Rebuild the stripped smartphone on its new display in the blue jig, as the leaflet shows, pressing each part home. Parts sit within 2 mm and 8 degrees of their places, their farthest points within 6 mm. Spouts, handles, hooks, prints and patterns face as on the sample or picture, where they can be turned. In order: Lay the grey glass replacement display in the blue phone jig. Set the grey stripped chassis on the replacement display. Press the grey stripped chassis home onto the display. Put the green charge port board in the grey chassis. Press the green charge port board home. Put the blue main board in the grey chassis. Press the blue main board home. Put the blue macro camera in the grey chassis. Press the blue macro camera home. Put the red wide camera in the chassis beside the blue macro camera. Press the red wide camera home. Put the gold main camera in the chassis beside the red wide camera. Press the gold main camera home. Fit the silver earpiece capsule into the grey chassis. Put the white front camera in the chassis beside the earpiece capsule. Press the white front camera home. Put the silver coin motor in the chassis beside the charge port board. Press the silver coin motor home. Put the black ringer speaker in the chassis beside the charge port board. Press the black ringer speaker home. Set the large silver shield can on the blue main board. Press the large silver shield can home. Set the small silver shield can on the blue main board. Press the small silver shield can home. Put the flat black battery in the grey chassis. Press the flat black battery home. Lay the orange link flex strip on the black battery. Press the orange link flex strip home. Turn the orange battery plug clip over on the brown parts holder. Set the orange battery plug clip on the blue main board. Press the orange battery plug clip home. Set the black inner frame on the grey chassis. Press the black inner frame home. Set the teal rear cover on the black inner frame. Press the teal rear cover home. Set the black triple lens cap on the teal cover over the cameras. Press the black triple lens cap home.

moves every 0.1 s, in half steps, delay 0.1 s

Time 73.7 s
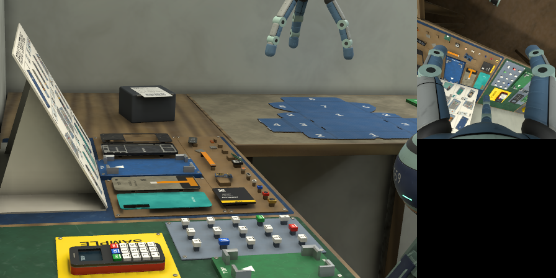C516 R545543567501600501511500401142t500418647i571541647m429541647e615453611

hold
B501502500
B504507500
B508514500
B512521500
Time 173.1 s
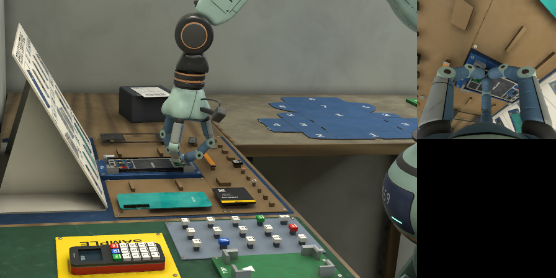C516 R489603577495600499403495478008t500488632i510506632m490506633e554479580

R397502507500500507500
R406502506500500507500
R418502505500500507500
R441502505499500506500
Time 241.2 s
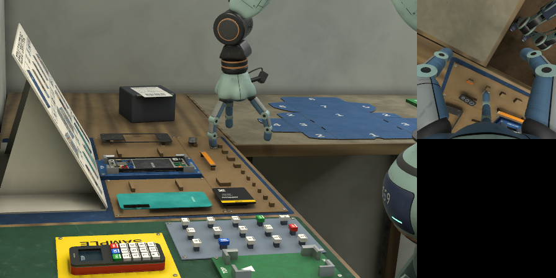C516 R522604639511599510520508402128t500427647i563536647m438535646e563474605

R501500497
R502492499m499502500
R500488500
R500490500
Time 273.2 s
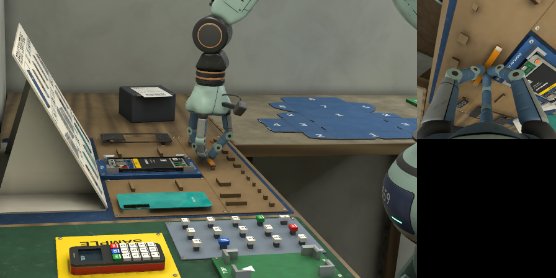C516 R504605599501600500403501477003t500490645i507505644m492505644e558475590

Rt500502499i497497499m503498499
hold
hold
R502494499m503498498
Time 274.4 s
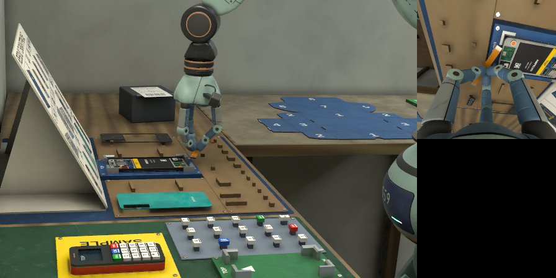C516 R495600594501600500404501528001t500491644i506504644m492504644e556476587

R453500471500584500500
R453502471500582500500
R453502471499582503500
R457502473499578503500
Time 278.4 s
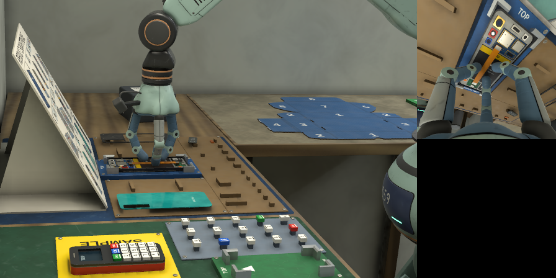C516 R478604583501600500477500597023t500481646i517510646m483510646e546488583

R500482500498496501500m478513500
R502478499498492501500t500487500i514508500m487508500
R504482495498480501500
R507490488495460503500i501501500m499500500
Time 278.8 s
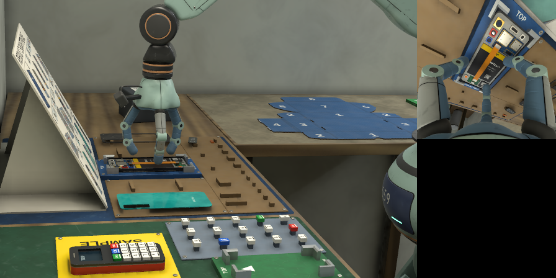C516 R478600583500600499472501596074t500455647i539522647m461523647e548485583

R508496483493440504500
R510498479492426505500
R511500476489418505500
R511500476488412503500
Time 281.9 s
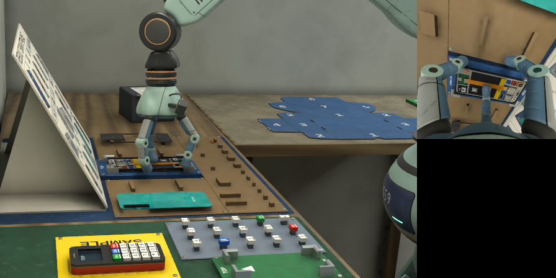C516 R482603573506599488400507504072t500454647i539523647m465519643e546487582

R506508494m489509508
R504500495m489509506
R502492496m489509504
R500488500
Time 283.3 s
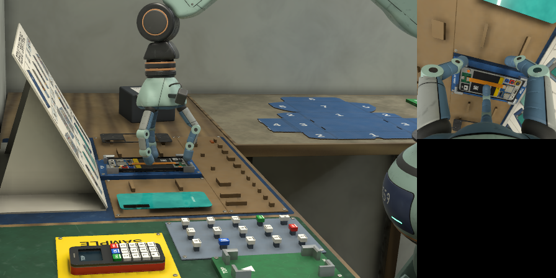C516 R483599572509598485401510503076t500454647i540523647m461523647e548486582

R521494532500496500500t500475500i522513500m478513500
R536498555502494499500m485509499
R549500576502492499500m493504499
R558498591500490500500
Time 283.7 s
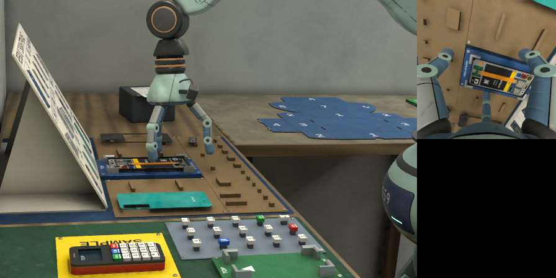C516 R489598581510598486400510500127t500428647i562536647m439536647e550483585

R564498596501490502500
R563498595503490501500
R563500595502490499500
R563500598502490499500
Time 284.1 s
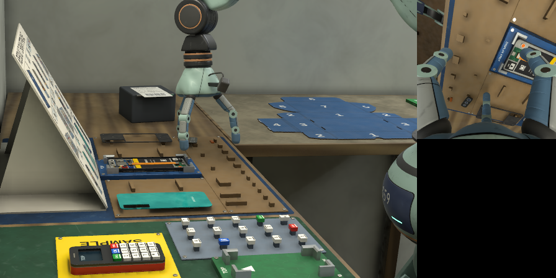C516 R505598605510599486401509491129t500427647i563536647m437536647e558475596

R562498596502490499500
R556498587502492499500
R545500571504494500500
R530504547503494498500
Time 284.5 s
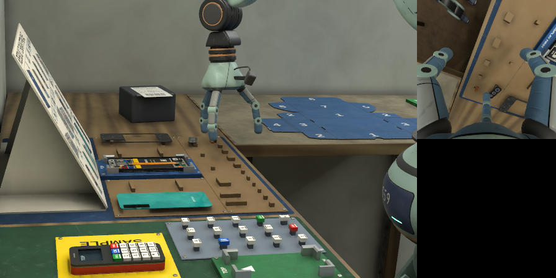C516 R516597622510599487401508486129t500427647i563536647m437536647e563473602

R515508524502496499500
R505510508
R501508502
hold
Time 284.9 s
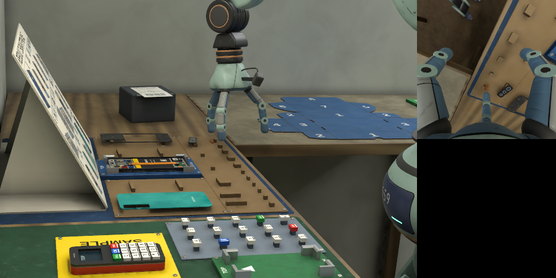C516 R519599627511599489402509484129t500427647i563536647m437536647e564473605

hold
hold
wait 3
R501508497
R501516497498502501500
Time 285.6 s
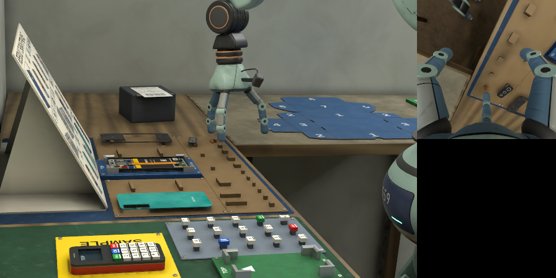C516 R519599627511599489402509484129t500427647i563536647m437536647e563473605

R499518498
R500518500
R500514500
R502508499
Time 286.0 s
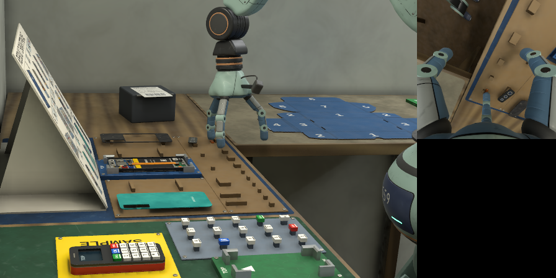C516 R519603626510599488402509485129t500427647i563536647m437536647e562475606

R501504497
R501504494
R502502492
R501502487
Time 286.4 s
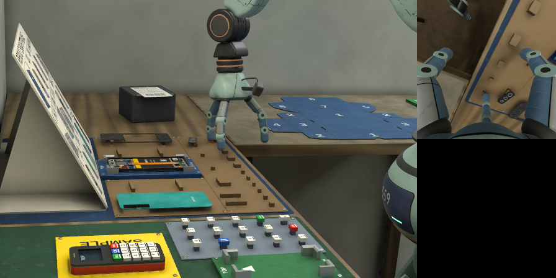C516 R519604625510599488402508485131t500427647i563536647m435537646e562475605

R503502486
R503502486m503499501
R502502489
R503502493
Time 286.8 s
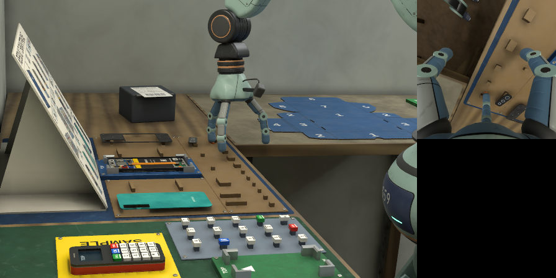C516 R520604622510599489402508485131t500427647i563536647m435537646e562474604

R502500496m503498501
R501498497
R500490500m503499500
R500486500
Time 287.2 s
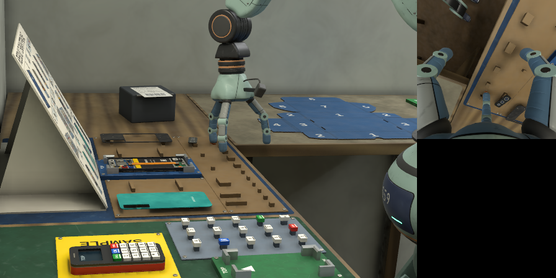C516 R520603622510599488402508485129t500427647i563536647m438536647e562474604

R500490500m499501500
Rm498501500
hold
hold
hold
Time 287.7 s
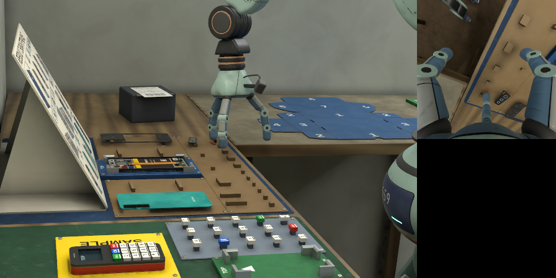C516 R520602622510599488402508485130t500427647i563536647m437537647e563473603

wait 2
R500502504
R503506508
R503508508499500503500
R502508503
R501506502500500500500
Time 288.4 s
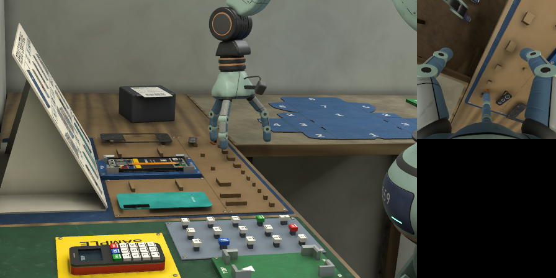C516 R520603623509599488401507485130t500427647i563536647m437537647e563474604

hold
R496502498
R495502496
R495502496
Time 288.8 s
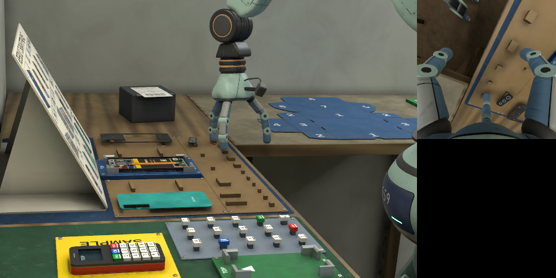C516 R520604623510599488402508485130t500427647i563536647m437536647e562474604

R495502496
R496500498
R499498498
R500492500
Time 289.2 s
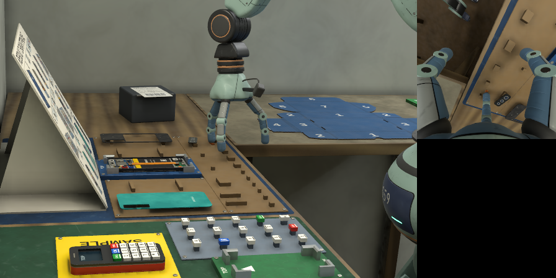C516 R519604622509599488401508485130t500427647i563536647m437536647e562474604

R500486500
R500488500
hold
hold
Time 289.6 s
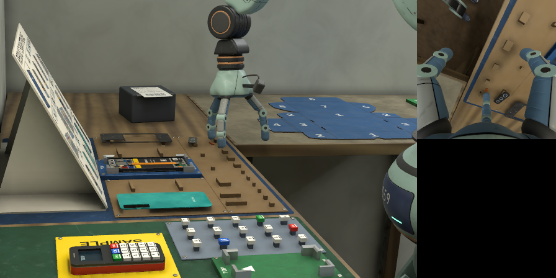C516 R519601622510599488401508485130t500427647i563536647m437537647e563473604

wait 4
Ri501500500m499500500
Rt500497500i503502500m498501500
Rt500494500i506503500m495503500
Rt500492500i507504500m494504500
Rm495503500
hold
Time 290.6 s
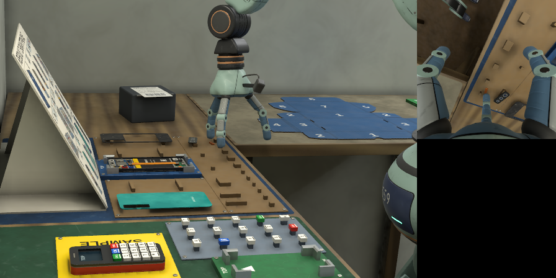C516 R519601622510599488402508485142t500420647i570540647m431540647e563473604

hold
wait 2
R500498500t500512500i490494500m510494500
hold
R498498504t500510499i491495499m509495499
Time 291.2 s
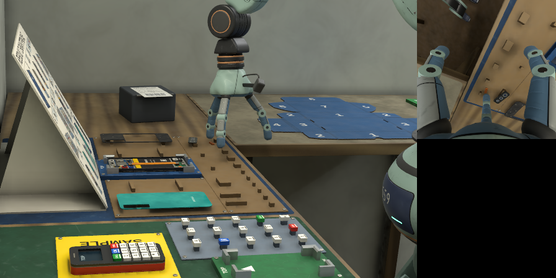C516 R519601622510599488402508485129t500428647i563536648m437536647e563473604

R494498506501502502500t500506499i492495499m509495499
R492498510504506502500t500506500i491495500m510494500
R491500513504508502500t500505500i490494500m510494500
R489500516504510502500t500506500i490494500m511494500
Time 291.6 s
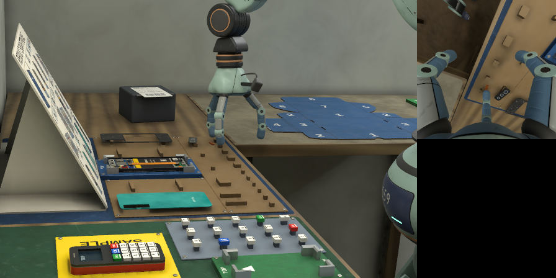C516 R518601624508599489401507488108t500435647i553530647m448530647e563473604

R486500519505510504500t500507500i490494500m510494500
R484500520505510504500t500508500i490494500m510494500
R486500519505510504500t500508500i490494498m510494496
R486498519505512504500t500508500i490494494m510494493
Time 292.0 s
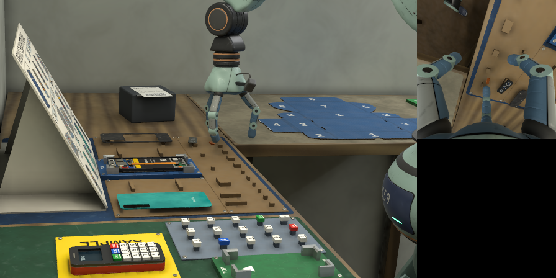C516 R514601629505600492400504496083t500444647i541523646m460523646e563474605

R486498519505512504500t500509500i490494490m511494488
R486500519505510504500t500509500i489494488m511494489
R486500519507510503500t500512494i490494491m510494493
R486500519507510503500t500512490i490495495m509494497
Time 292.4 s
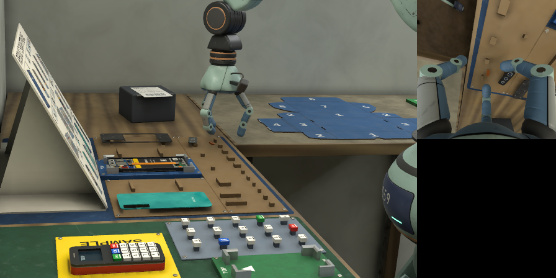C516 R511601633502600496400502505054t500456646i527516634m474515633e562475606

R486500519504510502500t500512487i491495498m511494499
R488500518504510502500t500512491i489494500m510494500
R490502514504508502500t500509495m505498500
R494508509504506502500t500507498i496498500m504498500
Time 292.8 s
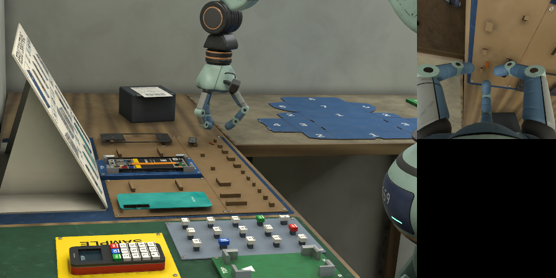C516 R508601637500600499401500512028t500472633i516509633m484509633e561476607

R496514505t500505500i497498500
R498518501t500505500
R500516500t500507500
R500510500t500506500
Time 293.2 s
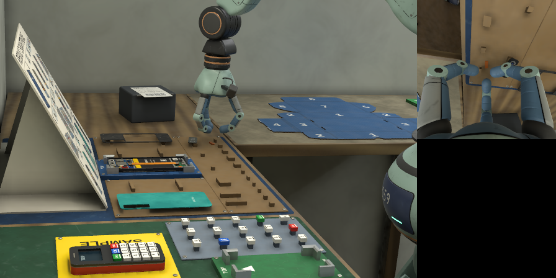C516 R508604637499600500401499513021t500477633i514508633m486508633e560477608

Rt500505500
Rt500501499i498499498m502499498
Rt500504497i493496495m507496495
Rt500502500i501500500m500499500
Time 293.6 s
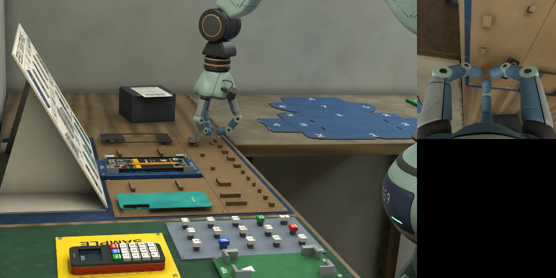C516 R508605637499600500401499513013t500483632i511506631m488507631e559478608

Ri502501501m498501501
Rm496502503
hold
Ri501501501
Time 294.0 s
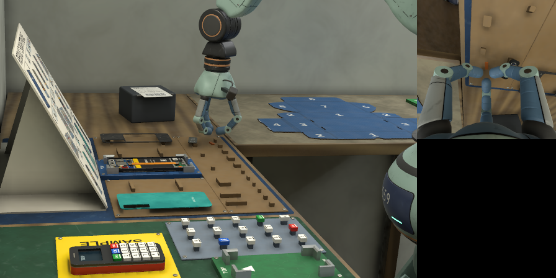C516 R508605637499600500401499513015t500484632i513507632m487508633e559478608

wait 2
R500506500
R500514500499500498500
R500518500
R500520500
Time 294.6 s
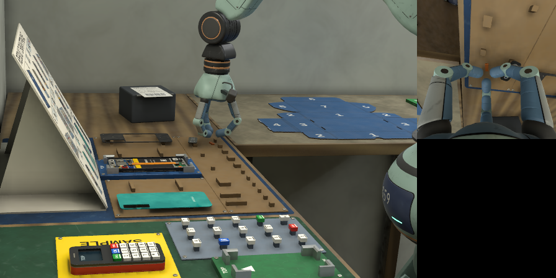C516 R508607637500600500401500513015t500484632i513508633m487508633e558479609

R500518500
R500514500500498500500
R500508500
R498504501
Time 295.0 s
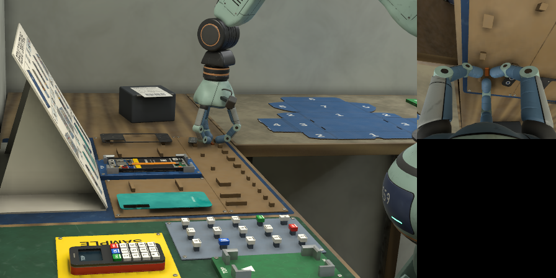C516 R508610637500600499401500513015t500484632i513508633m487508633e557481609

R500502500
R500502500
hold
hold
Rt500505500i496497500m505498500
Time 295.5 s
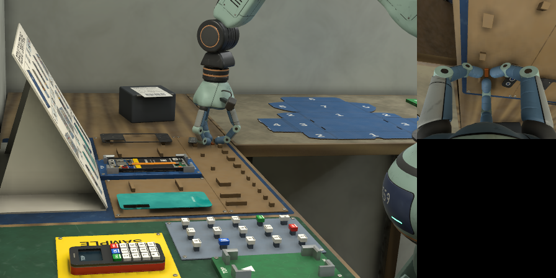C516 R508611637500600499401500513015t500484632i513508633m487508633e556481610

hold
Rt500505500i495497500m505497500
Rt500505500i495498500m505497500
Rt500499500i500500499m502498500
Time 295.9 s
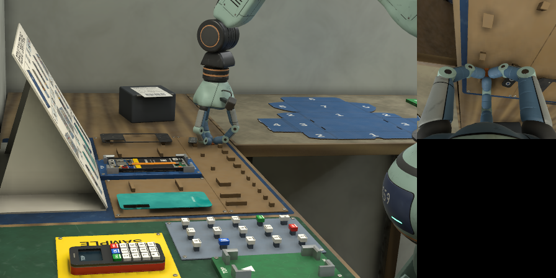C516 R508611637500600499401500513007t500489633i511506634m491506633e556481610

R500500500t500501498i498498497m502499497
Rt500502498i497498497m502499498
hold
Ri497499499
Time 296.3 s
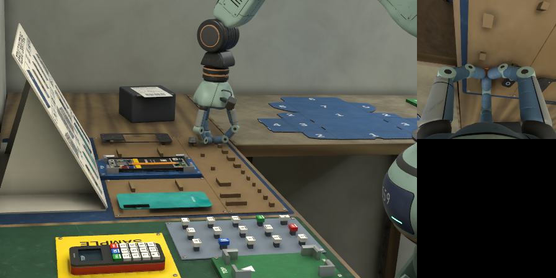C516 R508611637500600499401500513005t500489633i510506632m492505632e556481609

hold
hold
R500492500
R500482500
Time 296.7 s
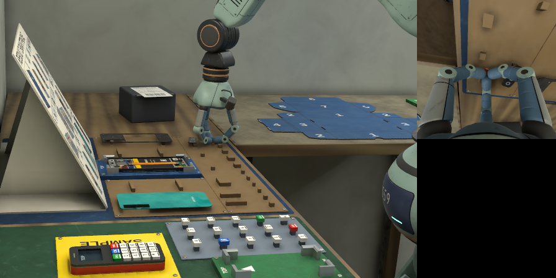C516 R508610637500600499401500513005t500489633i509506633m492505633e557481609

R500474500500496500500
R501470502500488500500
R500476504500470500500
R502488506502448499500
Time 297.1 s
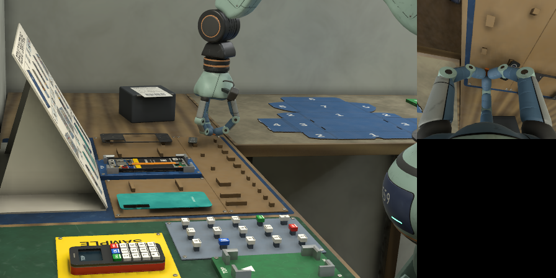C516 R508604638500600499400500501005t500489633i509506633m492505633e559478608

R501496509502430499500
R502498511500420500500
R503500512499416498500
R502500511500416500500
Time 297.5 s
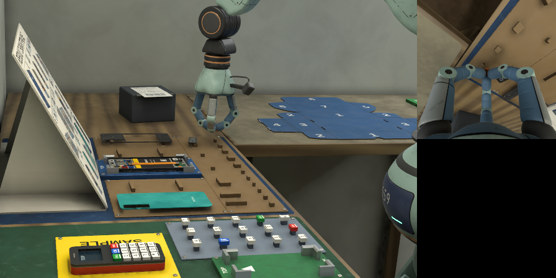C516 R508604640501600500416500446005t500489633i509506632m492505633e560478609

R502500511500418500500
R502500511500422500500
R501502509500434500500
R502502506500450500500
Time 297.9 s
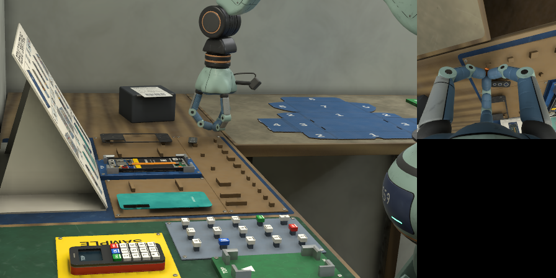C516 R509604642501600499459500409005t500489633i509506632m492505633e560478610

R502504503500472500500
R501504502
R500504500
hold
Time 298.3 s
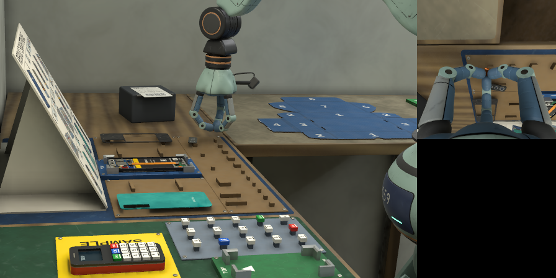C516 R509604643501600499470499405005t500489633i509506632m492505633e560479611

Ri498498500
hold
hold
hold
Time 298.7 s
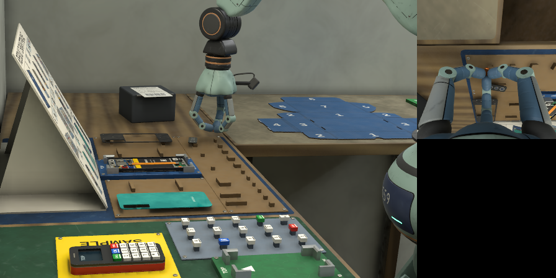C516 R509605643501600499470499405005t500489633i509506634m492505633e559479611

R500500500500498500500
hold
hold
R497504499503492501500
